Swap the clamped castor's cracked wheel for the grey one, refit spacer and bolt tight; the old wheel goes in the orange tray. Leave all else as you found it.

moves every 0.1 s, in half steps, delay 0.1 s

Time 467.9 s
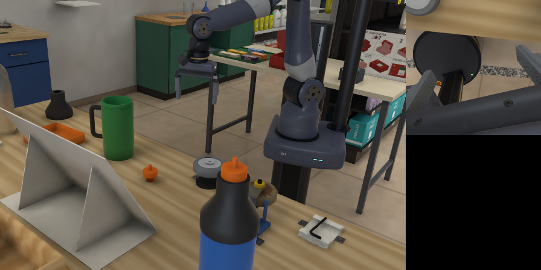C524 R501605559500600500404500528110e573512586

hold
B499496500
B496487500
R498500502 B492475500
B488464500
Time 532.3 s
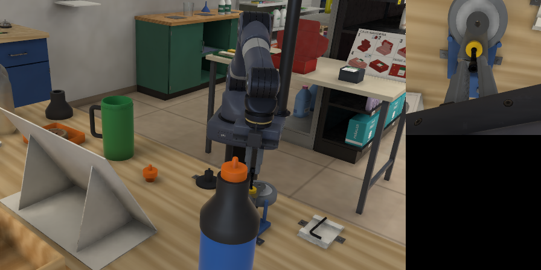C524 R539622475500600500597500474012e542544558

R500496502
R500494502
R500494504498502500500
R507494512500516500500
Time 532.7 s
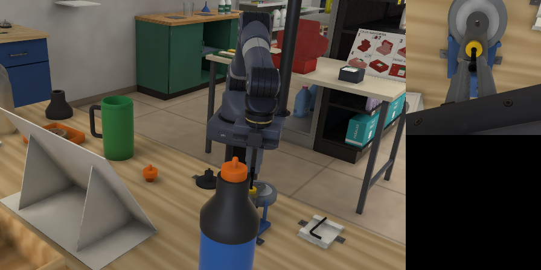C524 R539622475500600500597500474012e542544558

R513496519500534500500
R519498525500548500500
R521498529500554500500
R521496527500550500500
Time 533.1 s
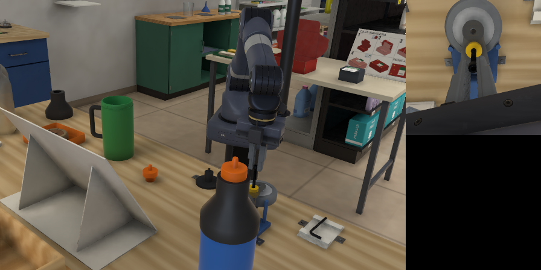C524 R541621478499600500588500453012e543541561

R517496523500540500500
R511498517500522500500
R505498512
hold
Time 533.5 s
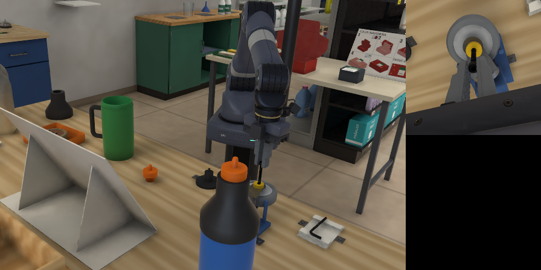C524 R545621483499600500571501430012e545537564

R500500502500500498500
R498504500
R498508500
R498508502
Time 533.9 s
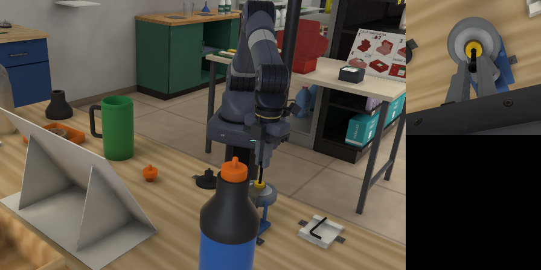C524 R546622483500600500571500429012e545537564

R500508504
hold
R498500502
R498498502
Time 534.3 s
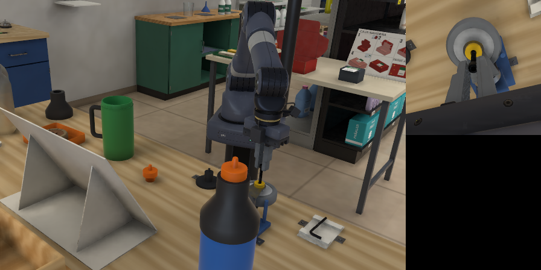C524 R546624483500600500571500429012e545537564

hold
R500502502
R500516502
R498534504
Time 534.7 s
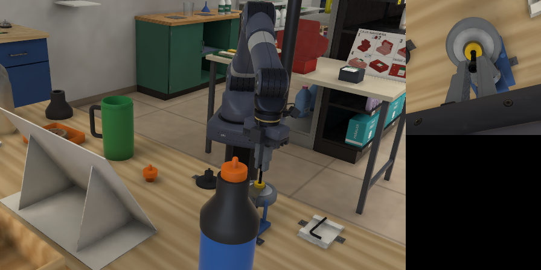C524 R546624483500600500571500429012e545538564

R498538502
R498532502
R500524502
R500516502
